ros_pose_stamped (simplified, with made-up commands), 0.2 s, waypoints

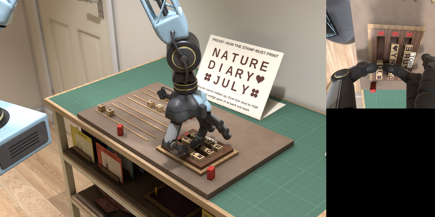R 429 -348 52, 3 -2 -100, 95 -30 4, 10, tips 0 -20 158, 30 112 166, 0 14 160, -30 113 166. Camera -443 -854 695, 74 49 -46, 53 -84 -5
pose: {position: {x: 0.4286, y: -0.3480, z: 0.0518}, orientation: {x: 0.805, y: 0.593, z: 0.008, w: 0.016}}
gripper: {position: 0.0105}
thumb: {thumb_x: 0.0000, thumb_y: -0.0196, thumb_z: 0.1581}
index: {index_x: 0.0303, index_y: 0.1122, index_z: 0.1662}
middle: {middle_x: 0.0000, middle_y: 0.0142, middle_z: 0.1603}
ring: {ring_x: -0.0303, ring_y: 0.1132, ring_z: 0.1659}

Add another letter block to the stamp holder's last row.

pose: {position: {x: 0.4278, y: -0.3500, z: 0.0495}, orientation: {x: 0.805, y: 0.593, z: 0.008, w: 0.017}}
gripper: {position: 0.0000}
thumb: {thumb_x: 0.0000, thumb_y: -0.0181, thumb_z: 0.1575}
index: {index_x: 0.0303, index_y: 0.1123, index_z: 0.1662}
middle: {middle_x: 0.0000, middle_y: 0.0113, middle_z: 0.1590}
ring: {ring_x: -0.0303, ring_y: 0.1129, ring_z: 0.1662}
